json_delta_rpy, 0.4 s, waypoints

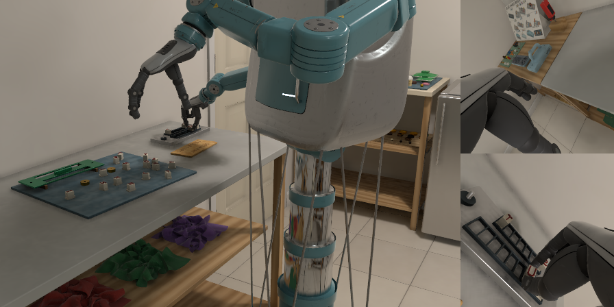R -14 -720 891, -8 -23 -97, 45 -88 17, 6, tips 15 31 124, 15 60 126, 7 45 62. L 470 56 1169, 0 0 -100, -100 0 0, 96, tips 15 12 123, 21 -106 124, 4 -106 125. Base. Camera 915 1009 1406, -51 -80 -31, -84 54 0

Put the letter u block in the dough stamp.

{"right": {"position": {"x": -4.7, "y": -7.1, "z": -5.0}, "rotation": {"roll": 9.8, "pitch": -5.5, "yaw": -0.4}, "grip": 0.00, "thumb": {"thumb_x": 1.5, "thumb_y": 11.4, "thumb_z": -3.3}, "index": {"index_x": 2.1, "index_y": -12.9, "index_z": -4.2}, "middle": {"middle_x": 0.0, "middle_y": 0.0, "middle_z": -0.1}}, "left": {"position": {"x": -0.2, "y": 0.0, "z": 0.2}}, "base": {"forward": 0.0, "left": 0.1, "turn_left": 0.0}}
